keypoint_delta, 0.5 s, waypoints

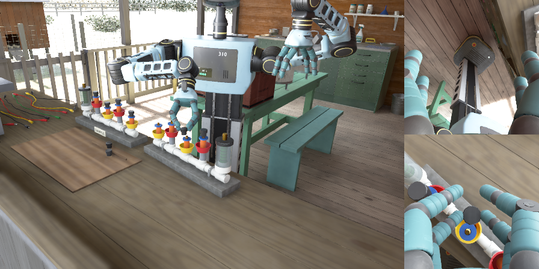R -52 398 981, -3 76 -65, -100 0 4, 18, tips 19 -17 131, 19 17 131, -19 19 132, -19 -18 131. L 312 211 1017, 0 100 0, -93 0 -38, 112, tips 19 66 131, 19 -66 131, -19 -66 131, -19 66 131. Base. Camera 1465, 1 40 92, 100 -3 0

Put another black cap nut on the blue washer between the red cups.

R507506499508499499499499498t500500500i500500500m500487495r500512496 L499500500 B500500500
